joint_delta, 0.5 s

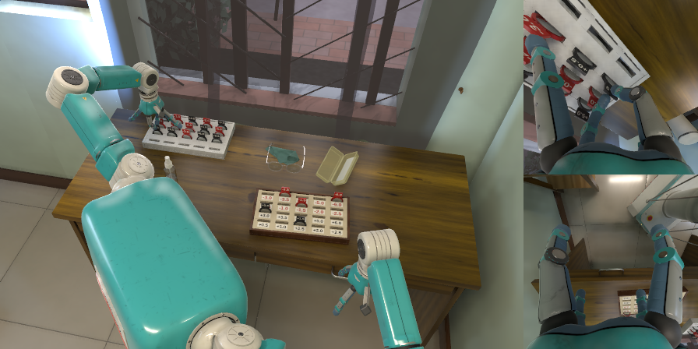R joints 75 71 -42 119 103 -108 -23, 397 -277 182, 0 0 -100, 0 100 0, 126, tips 0 -73 123, 72 0 123, 0 72 123, -72 0 123. L joints 69 124 -93 99 -67 65 -149, 257 664 70, 0 -1 -100, -68 -73 1, 6, tips 0 10 123, 93 0 112, 0 -10 124, -93 0 111. Torso joints 303. Base. Camera -80 -592 1197, 35 56 -75, 85 -53 0

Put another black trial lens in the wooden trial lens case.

Ri500500500 L497497495501499490500494t500490496i499500501m500513493r501500501 B500500500
